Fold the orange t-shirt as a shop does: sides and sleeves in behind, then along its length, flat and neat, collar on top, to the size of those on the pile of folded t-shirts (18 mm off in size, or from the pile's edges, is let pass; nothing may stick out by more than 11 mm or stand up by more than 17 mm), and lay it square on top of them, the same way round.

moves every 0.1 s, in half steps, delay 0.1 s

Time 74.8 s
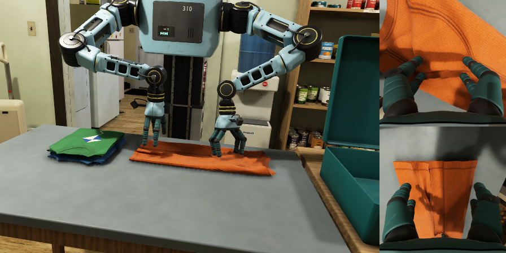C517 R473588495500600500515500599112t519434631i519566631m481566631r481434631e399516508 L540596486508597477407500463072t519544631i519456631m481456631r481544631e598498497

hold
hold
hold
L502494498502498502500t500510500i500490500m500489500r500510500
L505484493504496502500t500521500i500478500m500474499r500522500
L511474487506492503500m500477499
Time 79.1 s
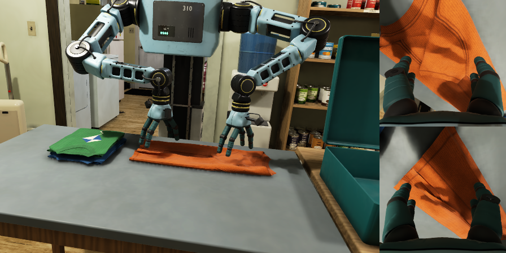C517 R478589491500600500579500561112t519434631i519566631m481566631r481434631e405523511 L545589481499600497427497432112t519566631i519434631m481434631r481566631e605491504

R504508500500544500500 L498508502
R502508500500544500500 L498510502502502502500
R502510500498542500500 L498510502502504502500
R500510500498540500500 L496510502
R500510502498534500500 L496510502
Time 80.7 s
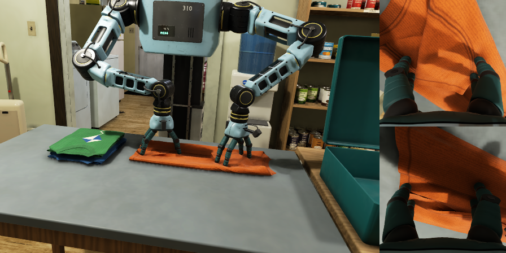C517 R479599490499600500597501523112t519434631i519566631m481566631r481433631e408529516 L545598481499600498425498434112t519566631i519434631m481434631r481566631e602495500

Rr500502501
R498504500 Lr500499500
R498504498 L500502504500498500500
R497504492500496498500 L500504504500496500500i500501500
R497504488500494498500 L501504506500492502500
R494504482500490500500i500499500r500503501 L499502506500490502500
R494504476500488500500 L499502508500486502500t500500501m500501501
R493504472500484500500 L497502508500484500500
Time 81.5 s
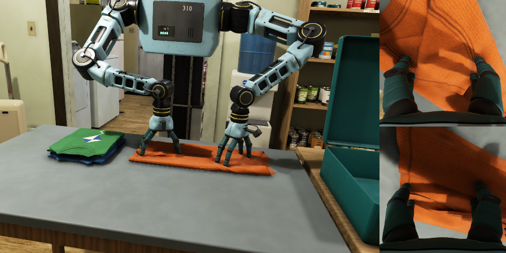C517 R479599489500600500597500526112t519434631i519568631m481566631r481433631e409529515 L545598481498600499427498432112t519566631i519434631m481433631r481566631e602495501

R493504467500482498500i500497501r500504501 L497502510498482500500t500499501
R493504463500480498500 L495502512498480500500
R492504461500478498500 L493502513498478500500t500499500i500501501r500499501
R494504458500476500500i500497501 L491502515500476500500e498504498
R494502458500476500500r500504502 L491502515500474502500e498500496
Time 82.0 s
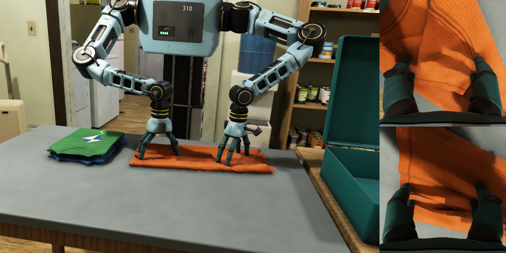C517 R478599482500600499593500537112t519434631i519567630m481566631r481433630e409527513 L544598483499600498435498424112t519566632i519434631m481433631r481566631e602495501

R494504458500476500500i500496502 L489502515500474502500m500502501e496504496
R492504459500476498500 L487502515500476500500t500499500
R494504458500476498500 L485502515500476500500
R494504460500476498500 L483502516498476500500m500502500
R494504460500476500500i500495502r500504502 L481502516498476502500
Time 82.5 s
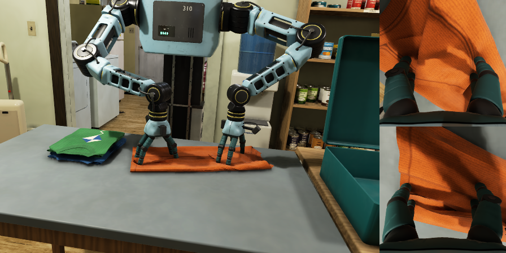C517 R477599474500600499586500551112t519434631i519567631m481566631r481434631e411524509 L543598486499600498449498414112t519566631i519434631m481434631r481566631e601496501

R495504462500476500500e512484481 L481504516498476500500m500502500
R495504466500478500500 L483504516500478500500r500499500
R495504470500480500500 L483502514500480500500
R496504474500484498500 L483502512500484502500
R496504478500486498500i500495502 L485502511498486502500
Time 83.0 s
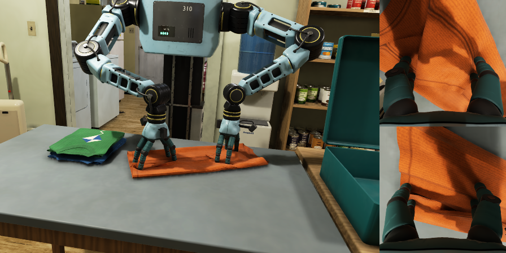C517 R476599467500600499577501564112t519434631i519567631m481566631r481434631e414521506 L540598488500600498462498407112t519566631i519434631m481434631r481566631e600498500

R497504484500488498500 L487502509498488500500
R497504488 L489502507t500500499
R497504492502494500500 L492502505500494500500i500502500
L494502505
Rr500503501 Lm500501501
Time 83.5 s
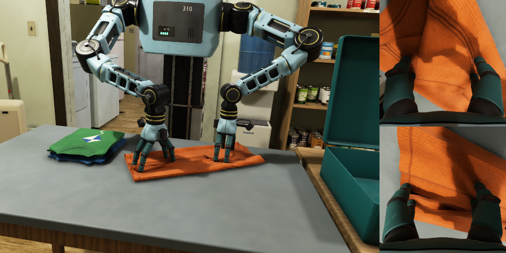C517 R476599464500600499572501569112t519434631i519566631m481566631r481434632e415520505 L538598490500600498469498405112t519566631i519434631m481435631r481566631e599500500

Ri500495501 Lt500500501
Lm500500501
Li500501501
hold
Ri500497501
Lm500501500
Rr500502501 L498504502498498500500
R496504498500498500500i500498502
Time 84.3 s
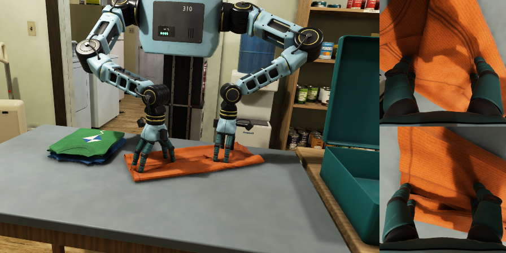C517 R476599464500600499572501570112t519434631i519565631m481566631r481434631e415520504 L537598490499600498470498405112t519566631i519434631m481434632r481566631e599500500

R496506496500496500500 L494502505498496500500
R495504492500492500500i500498501r500502500 L492502505498494500500
R497504488500490500500i500498501 L489502507498490500500i500501500m500501499
R497504484500488500500i500497501 L487502509500488500500
R496504482500486500500 L483502512500486500500i500500501
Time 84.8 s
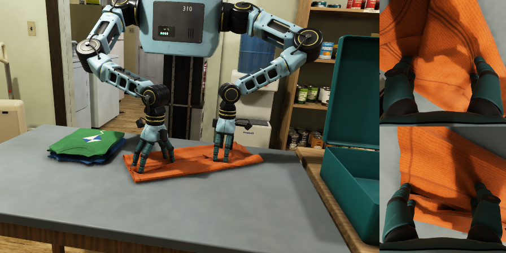C517 R476599462500600499568501573112t519434631i519567631m481566631r481434631e416520504 L536598491500600498474498403112t519566631i519434631m481434631r481566631e599500499

R496504480500484498500r500502501 L479502514498484500500
R496504478500482498500i500495502 L475502514498482500500
R498504476500480500500 L473502516498480500500i500501500m500500501
R498504474500478500500 L470502519500478502500
R498504476500478500500 L468502519500478502500i500502500
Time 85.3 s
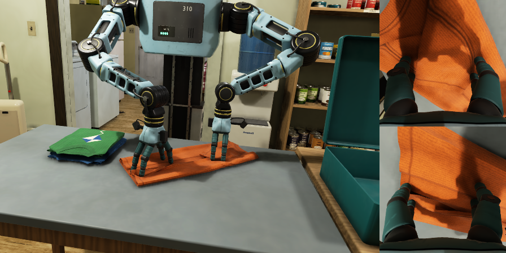C517 R476599458500600499560501580112t519434631i519567631m481566631r481434631e418519503 L532598493500600498484498401112t519566631i519433631m481434630r481566631e597503498

R498504476500476500500i500495502 L466502519500476502500
R496504478500476500500i500494502 L466502521498476500500m500501501
R496504478500476500500 L464502521498476500500e475520486
R496504480500478500500 L462502522498478500500
R496504480500478500500r500502502 L462502520500478500500
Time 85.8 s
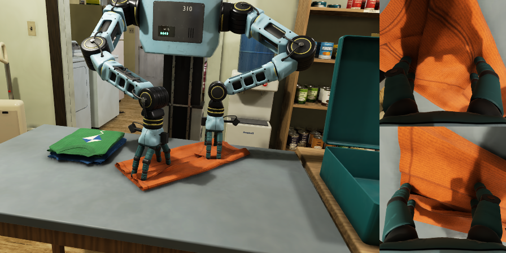C517 R475599453500600499547501588112t519434631i519566631m481566631r481434631e421518501 L526598497500600498500498400112t519566631i519434631m481434631r481566631e593507497

R496504482500476500500 L462502520500478500500
R497504484500476500500 L460502520500476500500
R497504486500476500500 L458502522498476500500
R499504488500476500500 L456502522498476500500
R497504488500476500500r500503501 L456502522498478500500
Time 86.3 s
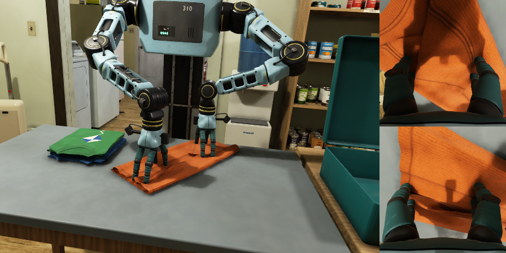C517 R475599450500600499532501595112t519434631i519566631m481566631r481433631e424516500 L518598501501600498517498401112t519566631i519434631m481434631r481566631e587513494

R497504490502478500500 L456502522498478500500
R497504492502478500500 L456502522500478500500
R497504494500476500500i500496501 L454502522500476500500
R497506494500476500500 L452502522500476500500
R498506496500476500500r500504501 L450502521498476500500
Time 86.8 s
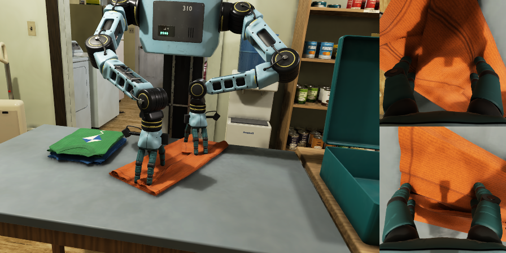C517 R475599448500600499519501598112t519434631i519565631m481566631r481433631e425516499 L510598505501600498530498405112t519566631i519434631m481434631r481566631e581517494

R498504498502476500500r500504500 L450502521498478500500e453530496
R496504500502476500500 L450502521498478500500e453528496
R496504500502476500500 L448502521498478500500
R494504503500476500500i500497501 L448502521498476500500m500501500
R494504505500476500500r500504502 L446502521498476500500
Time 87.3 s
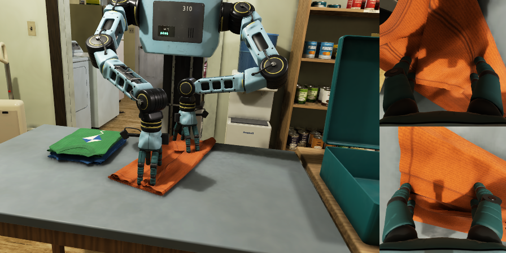C517 R475599447500600500503500600112t519434631i519565631m481566631r481434630e426515499 L501598509501600498544498410112t519566631i519434631m481434631r481566631e573523493

R494504505500476500500 L446502521500476500500
R495504507500478500500i500498501 L448502521500478500500
R495504507500478500500 L449502519500480500500
R495504509500480500500 L453502518498482500500t499499500
R495504509500482500500 L457502516498482500500m500499500r500499501
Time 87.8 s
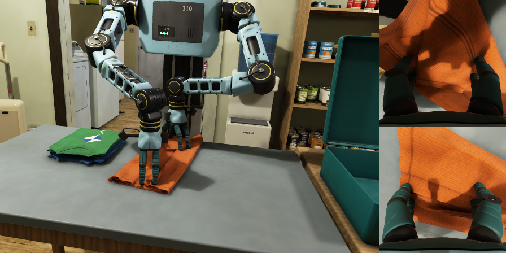C517 R474599448500600500488500599112t519434631i519566631m481566631r481433630e425515499 L491598513501600499557498418112t519566631i519434631m481435631r481566631e563529495

R495504509500484500500r500505502 L463502513498484500500
R495504507500488500500 L469502511500488500500
R497504506500490500500r500505503 L477502508500490498500i500499500
R496504504500492500500i500498502 L480502506t501500500
hold
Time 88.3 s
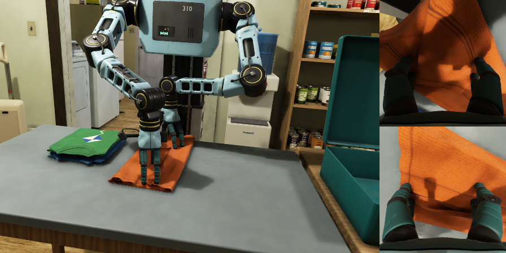C517 R474599448501600499479501598112t519434631i519566631m481566631r481433631e423515499 L484598515502600499565498424112t518566631i519434631m481434631r481567631e556532497

Ri500498501 L492502503498498500500m500500499
hold
Rr500506502 Li500501500r500498500
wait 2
L500502500
Rr500506501
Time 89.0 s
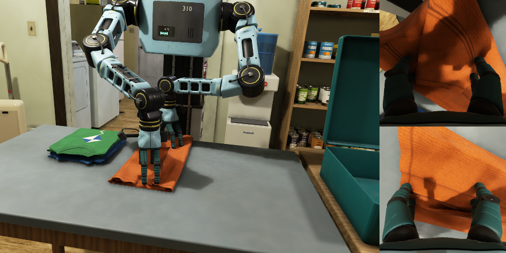C517 R474599448501600499478501598112t519434631i519566631m481566631r481434631e423515499 L483598515501600498565498424112t519566631i519434631m481434630r481566631e555533498

R498502504 L500500500t500500501m500500501
R498496504 L500494500
R498488504 L500486500
R498478502 L500476500
R498468502r500502501 L500466502t500500499r500500501
R498460502i500500499r500499500 L500460502r500501500
R498456504502504500500i500501499r500496499e483478491 L502458504500506500500
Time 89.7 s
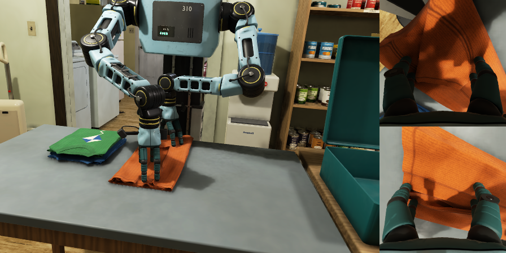C517 R473595449500600499478501598112t519434631i519564632m481566631r481439632e420514499 L483594515501600498565498424112t519566631i519434631m481434631r481565631e556532497

R499456506502508500500i500502499r500496499 L502458502500514500500
R497454508500512500500 L506456499500522500500e502478476
R493454513500514500500 L510456499502526500500
R490452519500516500500 L516454499502528500500
R484454524500516500500 L522456498502530500500
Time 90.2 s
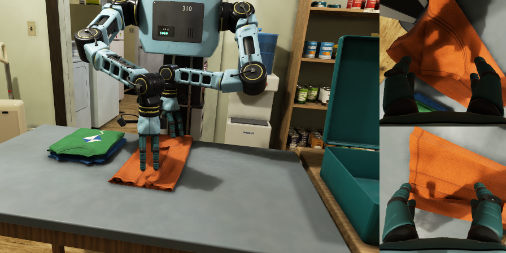C517 R473586450501600499484501599112t519434631i519566631m481566631r481435631e415510498 L484586515501600498556498417112t519566631i519434631m481434631r481566631e556528493

R481456532500518500500 L526458496500530500500
R477458536502518500500 L530460497500530500500
R474462541502518500500 L536464495500530500500
R470466545502516500500 L542466494502530500500
R469470551500516500500 L545470492502530500500
